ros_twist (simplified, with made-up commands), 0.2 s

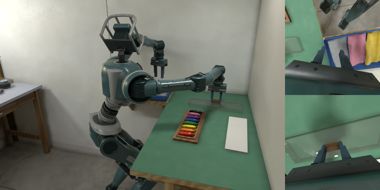R 605 -171 45, -1 0 -100, 70 -72 -1, 40. L 314 88 189, -1 -1 -100, -45 89 0, 45. Base. Camera -375 -1331 658, 34 87 -36, 93 -38 -3

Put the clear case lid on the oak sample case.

right_twist: {linear: {x: -0.003, y: 0.002, z: 0.000}, angular: {x: 0.00, y: 0.00, z: 0.00}}
right_gripper: {position: 0.033}
left_twist: {linear: {x: 0.000, y: 0.000, z: 0.000}, angular: {x: 0.00, y: 0.00, z: 0.00}}
left_gripper: {position: 0.045}
cmd_vel: {linear: {x: 0.000, y: 0.000}, angular: {z: 0.00}}
